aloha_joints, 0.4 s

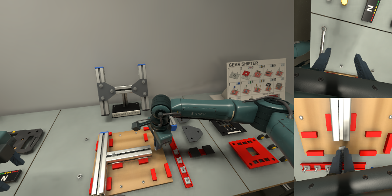R joints 73 36 -87 109 -105 88 -30, 411 -116 914, 0 0 -100, 98 22 0, 6. L joints 78 80 -79 125 87 -90 -46, 349 336 993, 0 0 -100, 100 0 0, 58. Torso joints 437. Base. Camera 115 -16 1381, 79 -15 -59, -18 -98 0
[1.356, 1.402, -1.382, 2.183, 1.526, -1.574, -0.794, 0.53, 1.274, 0.633, -1.511, 1.898, -1.837, 1.533, -0.530, 0.05, 0.437, 0.000, 0.000, 0.000]

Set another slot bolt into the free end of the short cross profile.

[1.356, 1.402, -1.382, 2.183, 1.526, -1.573, -0.794, 0.53, 1.263, 0.599, -1.493, 1.898, -1.845, 1.557, -0.283, 0.00, 0.437, 0.000, 0.000, 0.000]
